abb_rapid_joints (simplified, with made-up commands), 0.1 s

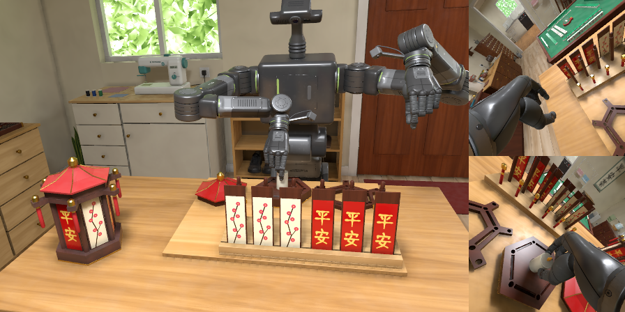R joints 92 24 -95 126 -137 95 -80, 419 -25 89, 7 -1 -100, 100 1 7, 18, tips 14 23 124, 15 68 125, 6 45 63, -10 43 56, -22 41 51. L joints 90 62 -52 108 70 -93 39, 506 316 291, 6 0 -100, -100 -1 -6, 18, tips 15 -24 124, 15 -70 126, 6 -43 74, -10 -40 66, -21 -39 59. Torso joints 241. Base. Camera 1505 74 589, -91 -21 -37, -20 98 -6
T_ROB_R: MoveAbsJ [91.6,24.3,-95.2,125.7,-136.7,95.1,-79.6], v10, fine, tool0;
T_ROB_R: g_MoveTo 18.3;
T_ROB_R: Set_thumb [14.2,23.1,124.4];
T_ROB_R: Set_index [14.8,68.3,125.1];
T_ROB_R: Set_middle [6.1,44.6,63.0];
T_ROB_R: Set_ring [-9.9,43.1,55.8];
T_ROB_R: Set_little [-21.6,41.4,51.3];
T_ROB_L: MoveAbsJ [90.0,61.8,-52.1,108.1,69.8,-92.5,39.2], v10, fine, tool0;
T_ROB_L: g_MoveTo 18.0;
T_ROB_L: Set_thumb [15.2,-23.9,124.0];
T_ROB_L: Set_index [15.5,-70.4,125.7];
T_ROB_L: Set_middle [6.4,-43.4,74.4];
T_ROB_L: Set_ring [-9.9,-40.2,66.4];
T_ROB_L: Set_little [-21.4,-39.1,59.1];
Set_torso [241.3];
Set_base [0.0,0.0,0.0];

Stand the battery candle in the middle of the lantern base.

T_ROB_R: MoveAbsJ [90.8,24.1,-96.0,125.4,-137.9,94.7,-79.2], v50, fine, tool0;
T_ROB_R: g_MoveTo 3.4;
T_ROB_R: Set_thumb [15.3,39.0,120.4];
T_ROB_R: Set_index [16.9,53.8,121.4];
T_ROB_R: Set_ring [-10.0,43.4,55.6];
T_ROB_R: Set_little [-21.2,41.4,51.3];
T_ROB_L: g_MoveTo 18.2;
T_ROB_L: Set_thumb [15.3,-23.6,124.1];
T_ROB_L: Set_index [15.5,-70.5,125.4];
T_ROB_L: Set_middle [6.3,-43.4,73.7];
T_ROB_L: Set_ring [-10.0,-40.3,66.8];
T_ROB_L: Set_little [-21.0,-39.0,59.0];
Set_base [-0.1,0.1,0.0];
